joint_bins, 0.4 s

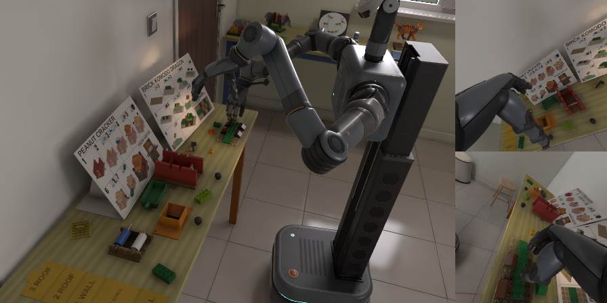R joints 33 78 -50 123 85 -43 -18, 493 -191 95, -1 0 -100, 46 89 0, 42, tips 17 17 123, 26 77 125, 6 76 124, -13 40 67. L joints 52 74 -17 123 72 -98 51, 543 246 423, 0 0 -100, -100 0 0, 96, tips 17 13 122, 29 -106 123, 6 -107 125, -18 -107 121. Torso joints 655. Camera 424 1286 977, 5 -81 -59, -99 -12 7

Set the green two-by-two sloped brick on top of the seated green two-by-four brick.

119 126 128 128 69 136 210 113 128 128 128 128 128 128 128 128 128 128 128 128 128 128 128 128 128 128 128 255 128 128 128 128 128 128 128 128 128 128 128 128 128
